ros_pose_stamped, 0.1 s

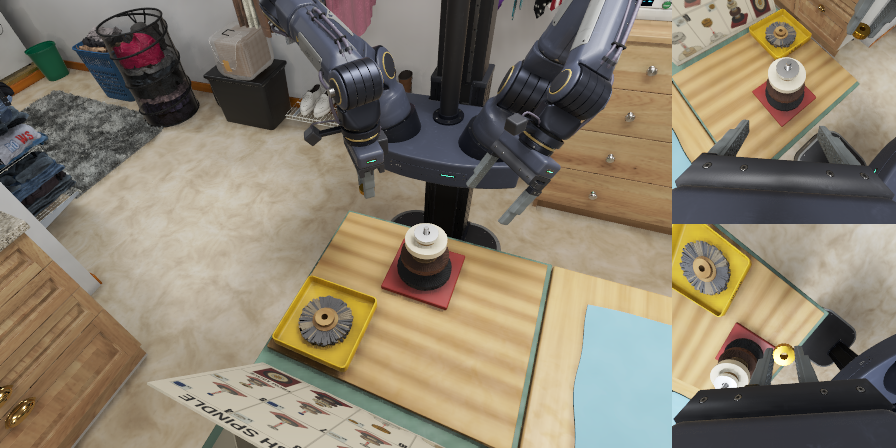R 472 -35 191, 0 0 -100, -76 -65 0, 29. L 424 195 183, 41 -41 -82, -71 -71 0, 98. Base. Camera 1016 240 752, -56 -38 -74, -44 89 -12
right_pose: {position: {x: 0.4725, y: -0.0353, z: 0.1913}, orientation: {x: -0.908, y: 0.418, z: 0.002, w: 0.001}}
right_gripper: {position: 0.0288}
left_pose: {position: {x: 0.4241, y: 0.1949, z: 0.1826}, orientation: {x: 0.880, y: -0.365, z: 0.279, w: 0.116}}
left_gripper: {position: 0.0977}
base: {forward: 0.0000, left: 0.0000, turn_left: 0.000}

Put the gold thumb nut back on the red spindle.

right_pose: {position: {x: 0.4849, y: 0.0054, z: 0.2036}, orientation: {x: -0.972, y: 0.237, z: 0.002, w: 0.000}}
right_gripper: {position: 0.0009}
left_pose: {position: {x: 0.3887, y: 0.2316, z: 0.1860}, orientation: {x: 0.881, y: -0.366, z: 0.278, w: 0.116}}
base: {forward: -0.0001, left: -0.0001, turn_left: 0.000}
